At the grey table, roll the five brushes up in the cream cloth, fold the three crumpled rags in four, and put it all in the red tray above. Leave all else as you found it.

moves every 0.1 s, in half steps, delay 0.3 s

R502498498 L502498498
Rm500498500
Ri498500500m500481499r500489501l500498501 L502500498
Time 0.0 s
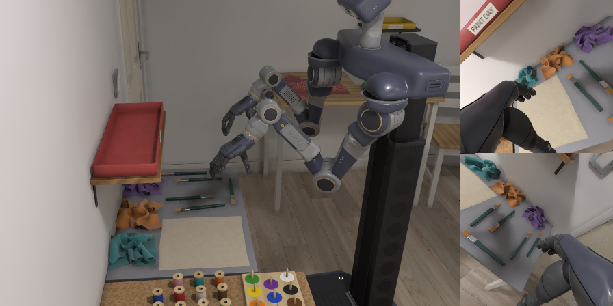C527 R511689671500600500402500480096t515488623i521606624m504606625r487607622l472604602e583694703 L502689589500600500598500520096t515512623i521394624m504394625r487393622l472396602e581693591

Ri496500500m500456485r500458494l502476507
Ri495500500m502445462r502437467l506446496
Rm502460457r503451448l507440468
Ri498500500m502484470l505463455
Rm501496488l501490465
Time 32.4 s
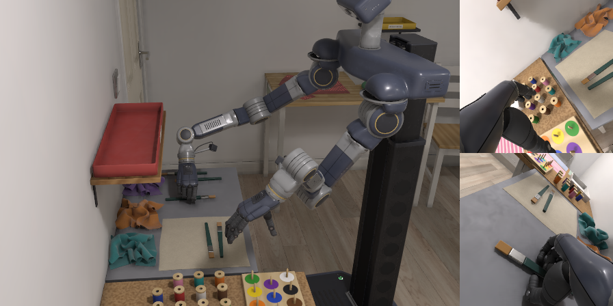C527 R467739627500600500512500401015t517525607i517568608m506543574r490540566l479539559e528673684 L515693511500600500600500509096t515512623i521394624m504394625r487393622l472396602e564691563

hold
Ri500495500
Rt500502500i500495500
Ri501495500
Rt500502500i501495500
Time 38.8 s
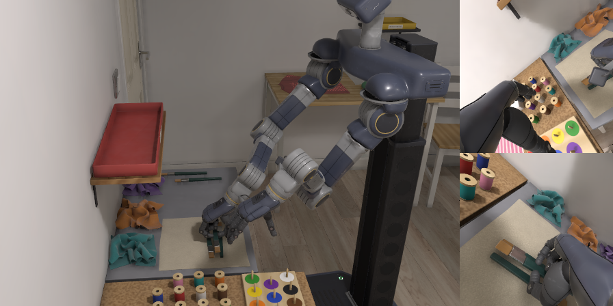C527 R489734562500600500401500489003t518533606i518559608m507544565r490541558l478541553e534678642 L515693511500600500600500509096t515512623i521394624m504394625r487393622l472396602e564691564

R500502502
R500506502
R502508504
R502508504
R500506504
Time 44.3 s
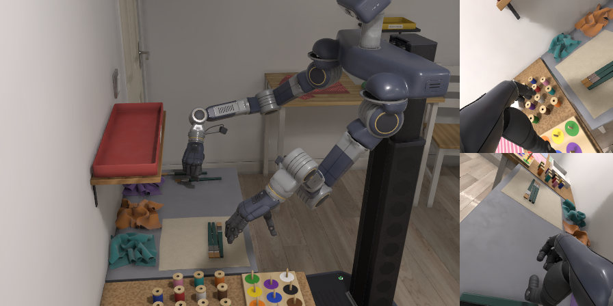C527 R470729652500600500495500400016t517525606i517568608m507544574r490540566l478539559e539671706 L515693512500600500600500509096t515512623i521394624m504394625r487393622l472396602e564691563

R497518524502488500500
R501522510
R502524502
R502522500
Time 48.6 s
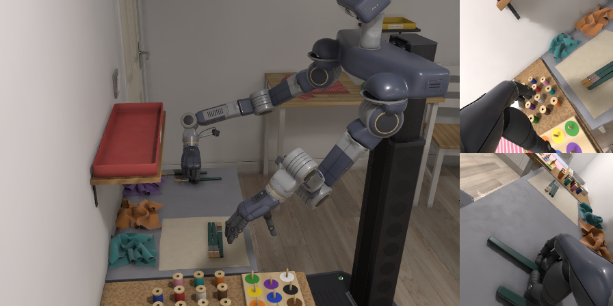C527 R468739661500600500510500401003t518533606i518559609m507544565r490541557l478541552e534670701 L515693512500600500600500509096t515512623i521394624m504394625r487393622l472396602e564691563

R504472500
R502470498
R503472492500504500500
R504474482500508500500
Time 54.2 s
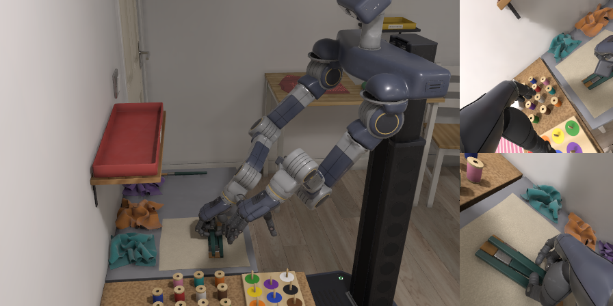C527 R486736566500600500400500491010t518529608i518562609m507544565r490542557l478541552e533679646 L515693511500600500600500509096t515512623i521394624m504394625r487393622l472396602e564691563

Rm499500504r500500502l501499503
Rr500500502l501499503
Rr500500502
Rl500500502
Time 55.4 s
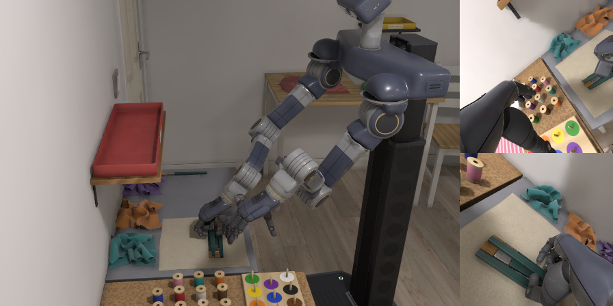C527 R486736566500600501400500491012t517528607i517566608m506543574r490540566l478539560e533679646 L515693511500600500600500509096t515512623i521394624m504394625r487393622l472396602e564691563

R495478530500488502500
R489486549502480502500e493508560
R481492564504474502500e498510574
R478496576504470502500e507514585
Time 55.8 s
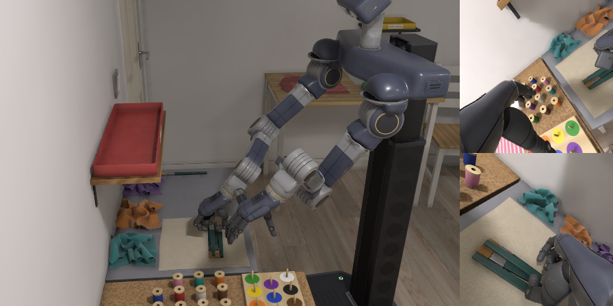C527 R486730568499600500401499488014t517527607i517567608m506543574r490540566l478539560e532679650 L515693511500600500600500509096t515512623i521394624m504394625r487393622l472396602e564691563

R479498582502468502500t500499500e514514590
R479498582502466504500e517510586
R477498582504466504500
R477498582504466504500
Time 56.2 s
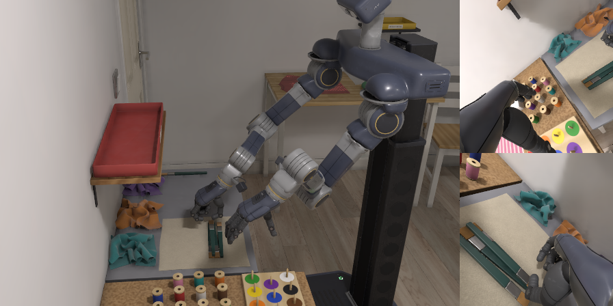C527 R481729583497600502405498468014t517527607i517568608m506543574r490540566l478539560e533682668 L515693511500600500600500509096t515512623i521394624m504394625r487393622l472396602e564691563

R477498582504468502500
R477498582504468502500e512482570
R477498582504466504500e508474569
R477498582504466504500
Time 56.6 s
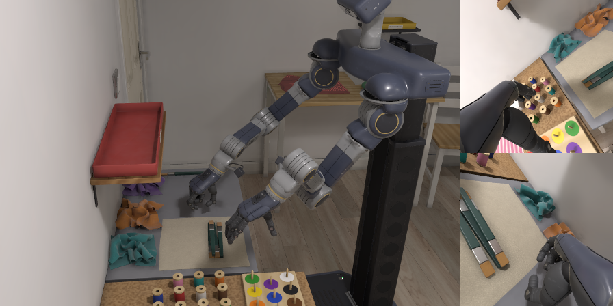C527 R476729598493600503415496448015t517526607i517568608m506543574r490540566l478539560e536683682 L515693511500600500600500509096t515512623i521394624m504394625r487393622l472396602e564691563

R477498582504466502500
R477498582504466502500
R477498582504466502500
R477498582504466504500
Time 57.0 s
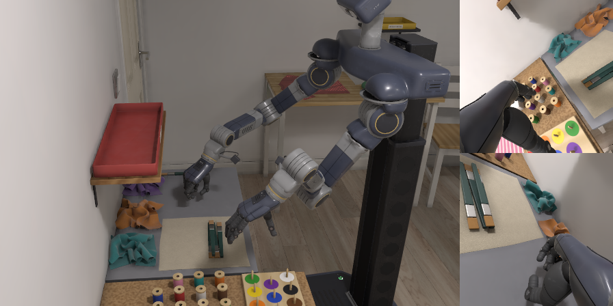C527 R471728616490599504431495428015t517526607i517568608m506543574r490540566l479539560e539678697 L515693511500600500600500509096t515512623i521394624m504394625r487393622l472396602e564691563

R477498580504466504500
R479498580504466502500e498482516
R479498580504466504500i500501500e495482511
R477498582504466504500
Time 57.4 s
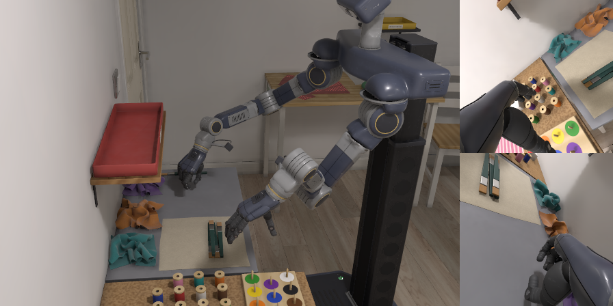C527 R464728637486599503454496411015t517526607i517568608m506543574r490540566l479539560e542672708 L515693511500600500600500509096t515512623i521394624m504394625r487393622l472396602e564691563

R477498580504466504500
R477496580504466504500
R480498576504468504500
R483502567504472502500
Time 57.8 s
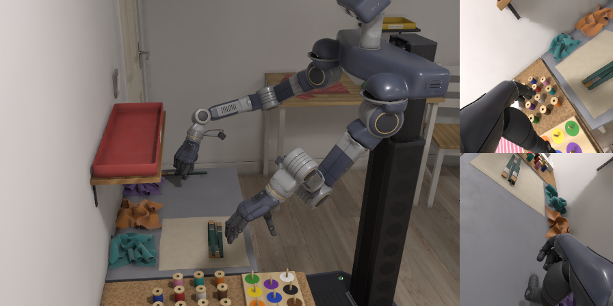C527 R458728655483598501478498403015t517526607i517568608m506543574r490540566l479539560e540669709 L515693512500600500600500509096t515512623i521394624m504394625r487393622l472396602e564691563

R486508551504478502500
R490516533502486502500
R496522518502492502500
R501524506
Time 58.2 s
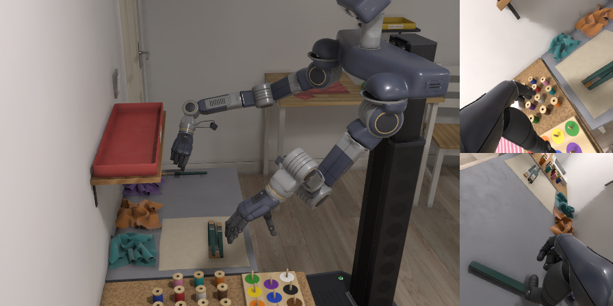C527 R453729670480598499500499400015t517526607i517568608m506543574r490540566l479539560e534665706 L515693512500600500600500509096t515512623i521394624m504394625r487393622l472396602e564691563

R504522500
R502520498
R502516498
R502514498
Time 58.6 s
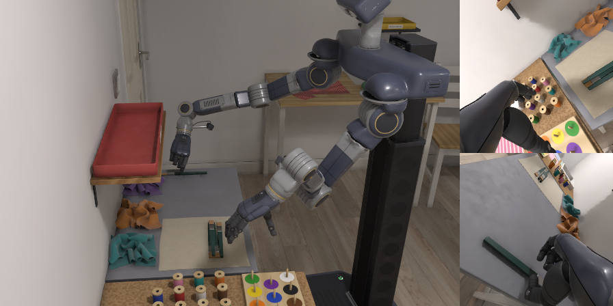C527 R452734674479598498506500400015t517526607i517568608m506543574r490540566l479539560e532665703 L515693512500600500600500509096t515512623i521394624m504394625r487393622l472396602e564691563

R502510500
R502506500
R502504498
R502504498
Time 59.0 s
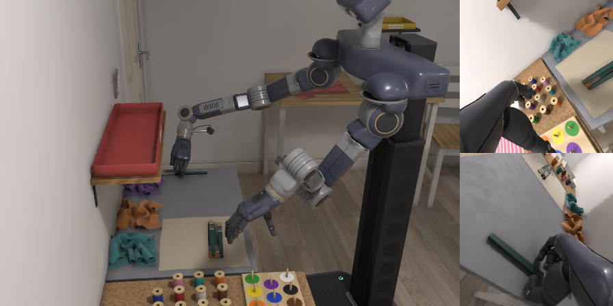C527 R452737674479598499505500400015t517526607i517569608m506543574r490540566l479539560e531666701 L515693512500600500600500509096t515512623i521394624m504394625r487393622l472396602e564691563

hold
hold
hold
hold
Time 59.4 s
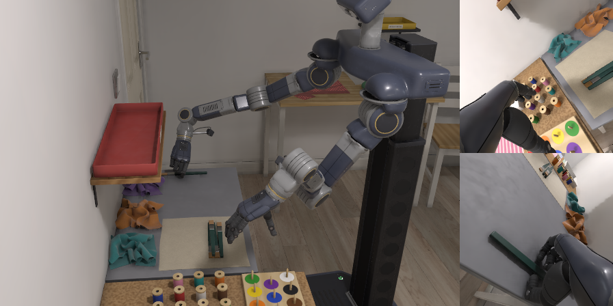C527 R452739674479598499505500400015t517526607i517569608m506543574r490540566l479539560e531666700 L515693512500600500600500509096t515512623i521394624m504394625r487393622l472396602e564691563

R504498498
hold
R504498498
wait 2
Rt500505500i500496500
Ri500495500
Ri500495500
Ri500495500
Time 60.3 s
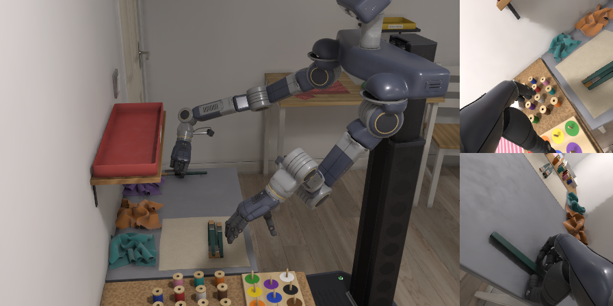C527 R452739674479598499505500400015t517526607i517568608m506543574r490540566l479539560e531666700 L515693512500600500600500509096t515512623i521394624m504394625r487393622l472396602e564691563

Rt500501500i501495500
Rt500502500i501494500
Rt500503500i501494500
Rt500503500i500494500
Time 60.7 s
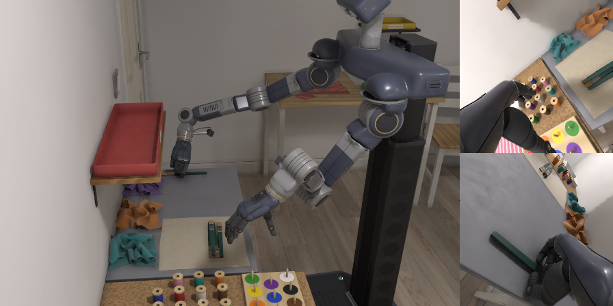C527 R452739674479598499505500400007t517531607i518562608m506543574r490540566l479539560e531666700 L515693512500600500600500509096t515512623i521394624m504394625r487393622l472396602e564691563

Rt500500499i500498498
Rt501503497i501496496m500500497r500500498l501500498
Ri501497497r500500497
Rt501505498i501495498m500500497r500500497l501500497
Rt500503499m500500497r500500497
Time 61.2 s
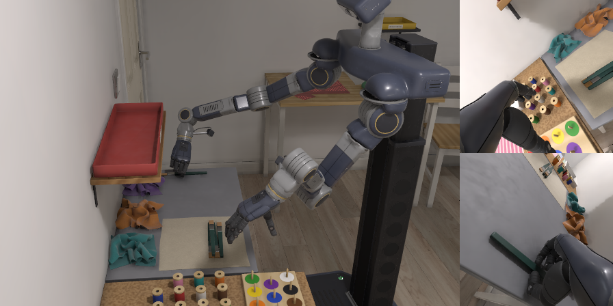C527 R452739673479598499505500400004t517532607i518558609m506543574r490540566l479539560e531666700 L515693511500600500600500509096t515512623i521394624m504394625r487393622l472396602e564691563

Rm500500497r500500497l500500497
Rm500500497r500500497
Rm500500497r500501497l500501498
hold
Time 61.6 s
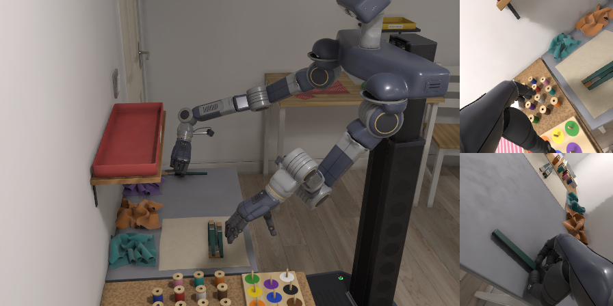C527 R452739674479598499505500400003t518533606i519558608m506543569r490540562l479539556e531666700 L515693512500600500600500509096t515512623i521394624m504394625r487393622l472396602e564691563

Rm500501498l500501498
hold
Rm500501499r500501499l500501499
R502490498e496490504
R504482498
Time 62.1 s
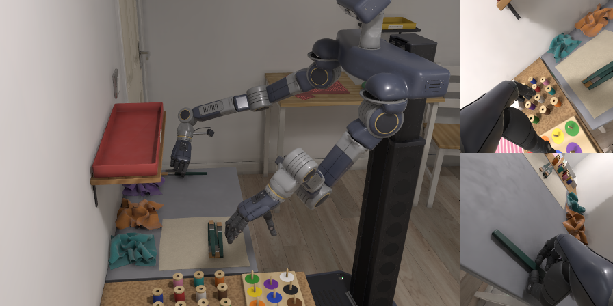C527 R452739674479598499505500400003t518533607i519558608m506544565r490541558l479540553e531666700 L515693512500600500600500509096t515512623i521394624m504394625r487393622l472396602e564691563

R504478500
R502476500
R502472498
R504470498
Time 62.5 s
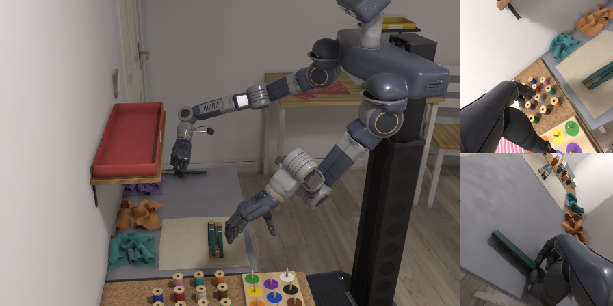C527 R453736673479598499505500400004t518533607i519558609m506545565r490542558l478541552e532665702 L515693512500600500600500509096t515512623i521394624m504394625r487393622l472396602e564691563

R507472491500504498500
R508474481500508498500
R514480463500514500500
R522486446500522500500
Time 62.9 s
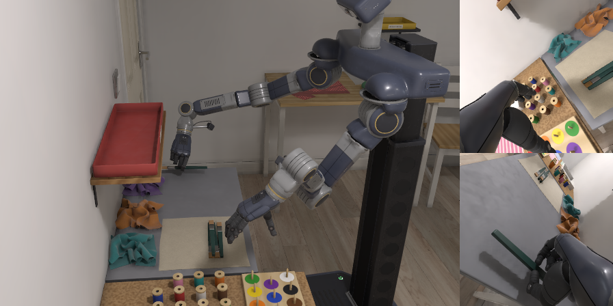C527 R453731673479598499504500400004t518533607i519558609m506545565r490542558l478541553e533664705 L515693512500600500600500509096t515512623i521394624m504394625r487393622l472396602e564691563

R528490431500528500500e532516522
R529492421500532502500e526512517
R531496419500534502500
R531496419500534500500
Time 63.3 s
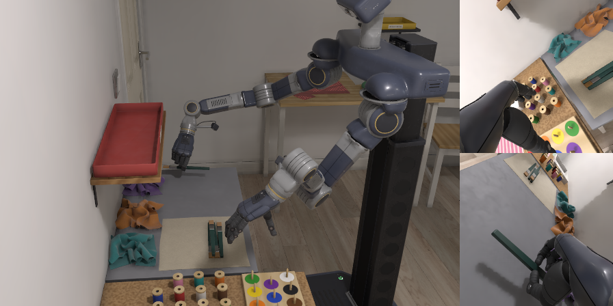C527 R457727662480598503489500401004t518533607i519558609m506545565r490542558l478541553e539667710 L515693512500600500600500509096t515512623i521394624m504394625r487393622l472396602e564691563

R529496419498534500500
R529494419498534500500
R531494419500534500500e484504482
R531496419500534500500
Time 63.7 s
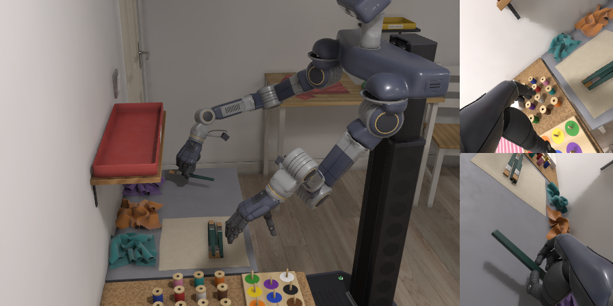C527 R463727645481598508464500407004t518533607i519558609m506545565r490542558l478541553e542669711 L515693511500600500600500509096t515512623i521394624m504394625r487393622l472396602e564691563

R529496419498534500500
R529494421498534500500
R529494421500534502500
R529496421500534502500e477524431
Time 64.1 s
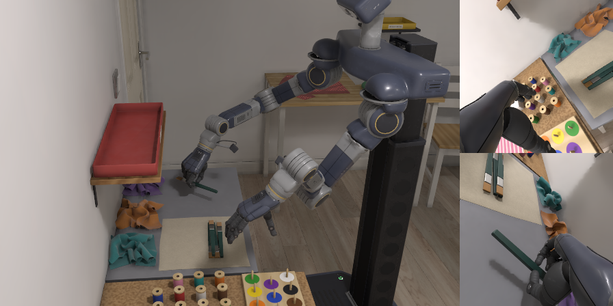C527 R469726629483598512444500417004t518533607i519558609m506545565r490542558l478541552e540671707 L515693511500600500600500509096t515512623i521394624m504394625r487393622l472396602e564691563

R529496421500534500500
R529496423500534500500
R529496423500534500500t499503498r499501499
R531496421500534500500e472498408
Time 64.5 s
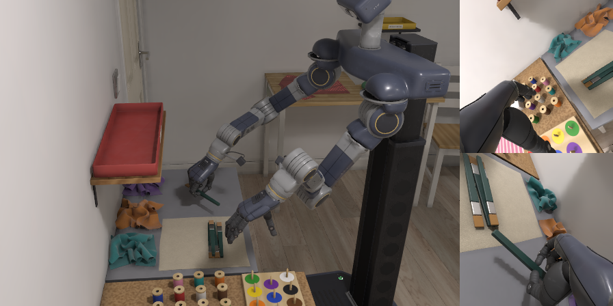C527 R475725612486598515425500434004t518533607i519558609m506545565r490542558l478541553e536677694 L515693511500600500600500509096t515512623i521394624m504394625r487393622l472396602e564691563

R529496421502534500500e472490404
R527496420500534502500e479488399
R529496421500534502500e487484398
R529494423500532500500e493480397
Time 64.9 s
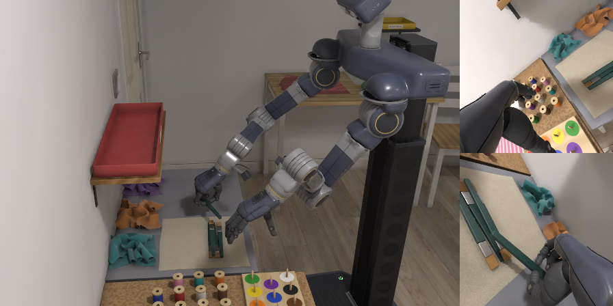C527 R482725594491598518411500455004t518533607i518558609m506545565r490542557l478541552e531680676 L515693511500600500600500509096t515512623i521394624m504394625r487393622l472396602e564691563

R528498431500528500500e501478403
R525502438500524500500
R517508454500518500500
R511516471498512500500
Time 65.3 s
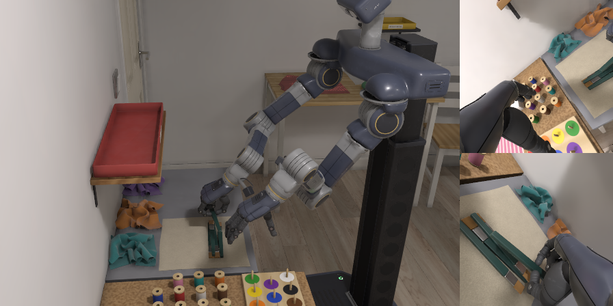C527 R488724577496598520402500479004t518533607i518558609m506545565r490543557l478541552e528676654 L515693511500600500600500509096t515512623i521394624m504394625r487393622l472396602e564691563

R506520485
R503522492500500502500
R502520498
R502516500
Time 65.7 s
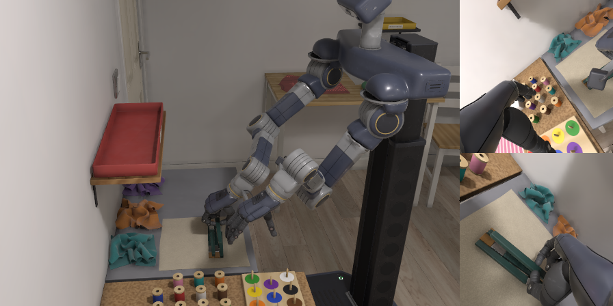C527 R491727568499598521400500491004t518533607i518558609m506545565r490543557l478541552e531673639 L515693511500600500600500509096t515512623i521394624m504394625r487393622l472396602e564691563

R500514502
R500512502
R502510500
R502508502
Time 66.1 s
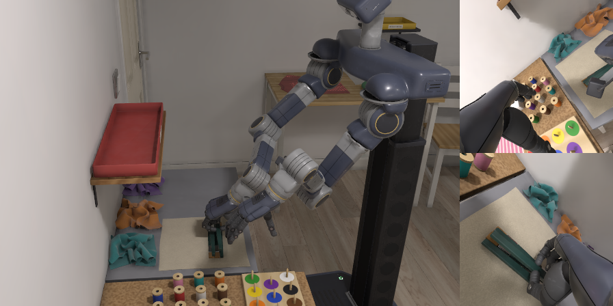C527 R491732567498598521400500491004t518533607i518558609m506545565r490543557l478541552e532674637 L515693511500600500600500509096t515512623i521394624m504394625r487393622l472396602e564691563

hold
hold
hold
hold
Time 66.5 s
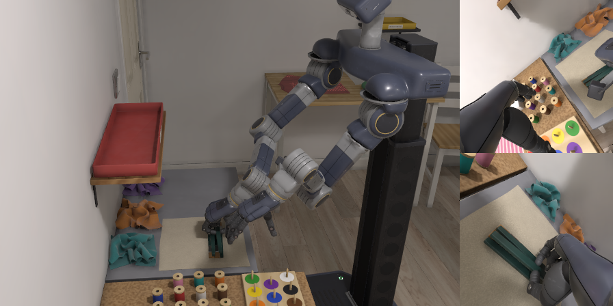C527 R491734567498598521400500491004t518533607i518558609m506545565r490543557l478541552e533674637 L515693511500600500600500509096t515512623i521394624m504394625r487393622l472396602e564691563

hold
R502498504
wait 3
Rt500501499i501497498
Rt499500500i500499500
Rt500498500i500502500
Rt500497500i499503500
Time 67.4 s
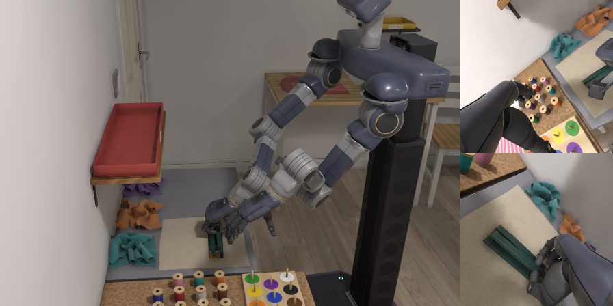C527 R491734567498598521400500491004t518533607i518558609m506545565r490543557l478541552e533674637 L515693511500600500600500509096t515512623i521394624m504394625r487393622l472396602e564691563

Rt500495501i499504499
Rt500497500i499505500m500500501r500499501l500500501
Rt500500499i500503500m500499505r500498503l500500503
Rt500502499m500499507r501498504l500500503
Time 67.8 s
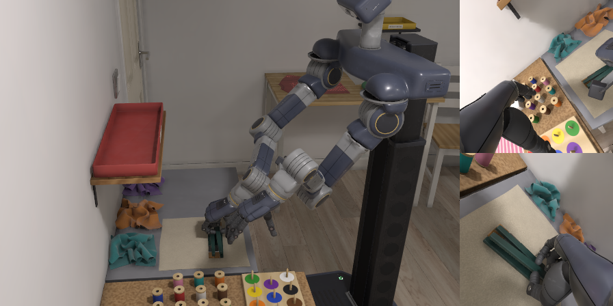C527 R491734567498598521400500491006t517531607i518560609m506545565r490543557l478541552e533674637 L515693511500600500600500509096t515512623i521394624m504394625r487393622l472396602e564691563

Ri500500499m500500506r500499506l501498505
Rm500500504l501498503
Rr500501503l501499503
Rm500500502r500500502
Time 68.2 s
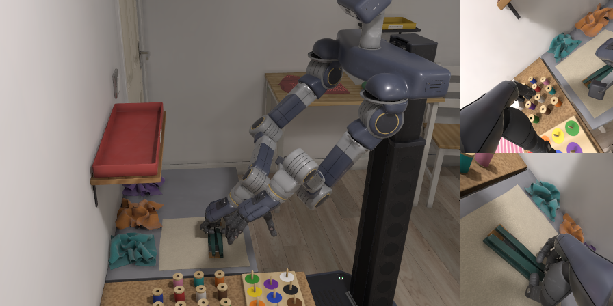C527 R491734567498598521400500491010t517529606i518565609m506544571r490540561l478541555e533674637 L515693511500600500600500509096t515512623i521394624m504394625r487393622l472396602e564691563

hold
Rl500500501
hold
R500494502t500498500i500501500
R500484502
R502478502t500498500i500501500
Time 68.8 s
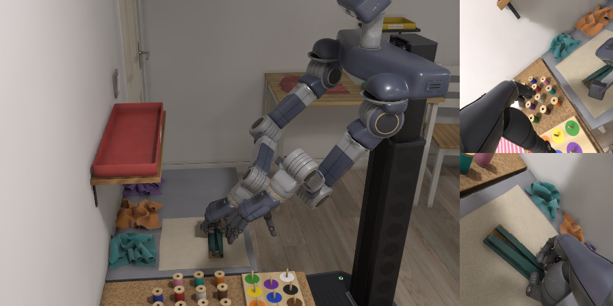C527 R491734567498598521400500491009t517530606i518565608m506544574r490540566l479539559e533674637 L515693511500600500600500509096t515512623i521394624m504394625r487393622l472396602e564691563

R502476502
R503476506t500498500i500502500
R504476515498496500500
R507476531496490498500t500498500
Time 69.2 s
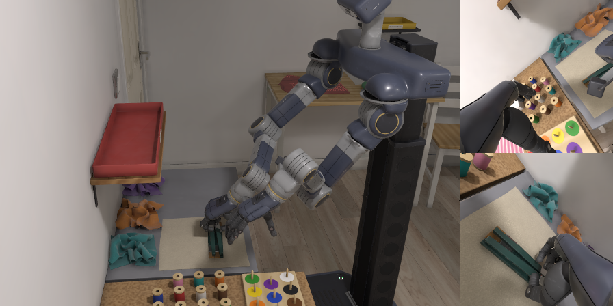C527 R491731567498598521400500491012t517528606i518566608m506544574r490540566l479539560e532674637 L515693511500600500600500509096t515512623i521394624m504394625r487393622l472396602e564691563

R510478551496484498500e488518571
R517480568494480497500t500498500i500501500e494524594
R520480579492476495500
R521478583490474495500i499502500
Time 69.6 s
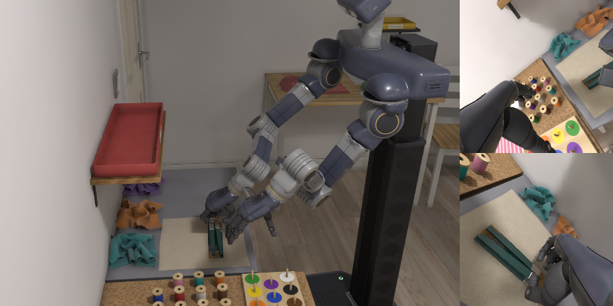C527 R492725574497598519401500484015t517526606i518568608m506544574r490540566l479539560e530676647 L515693511500600500600500509096t515512623i521394624m504394625r487393622l472396602e564691563

R521478585492474497500
R521478585492474497500t499499501e539520605
R519478585492474495500e545514604
R519480585492474495500t500498500i500501500e554510598
